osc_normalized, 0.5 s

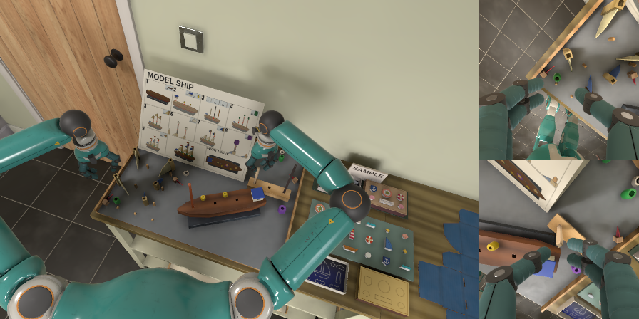R 525 -294 967, 0 1 -100, 43 -91 -1, 21, tips 0 -20 145, 12 18 147, -12 18 146. L 487 220 984, 1 0 -100, 35 -94 0, 40, tips 0 29 146, 12 -28 147, -12 -27 147. Base. Camera -24 -144 1839, 55 -8 -83, -2 -100 8

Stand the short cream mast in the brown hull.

[0.000, 0.000, -0.342, 0.000, 0.000, 0.000, 0.67, 0.000, 0.000, 0.000, 0.000, 0.000, 0.000, 0.000, 0.000, 0.000, 0.000, 0.000, 0.000, 0.000, 0.000, 0.000, 0.36, 0.000, 0.000, 0.000, 0.000, 0.000, 0.000, 0.000, 0.000, 0.000, 0.000, 0.000, 0.000]
